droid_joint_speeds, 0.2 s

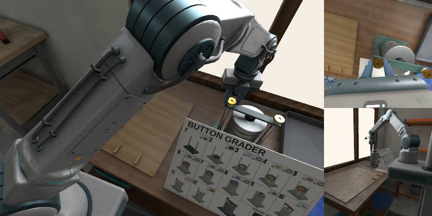R joints 44 46 15 77 -13 59 -38, 562 -348 247, 0 0 -100, 19 -98 0, 29. Torso joints 588. Base. Camera 59 -265 753, 59 21 -78, 35 -94 2

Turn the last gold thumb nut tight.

[-0.28, -0.03, -0.47, -0.01, 0.40, -0.03, 1.70, 0.82, 0.000, 0.000, 0.000, 0.00]
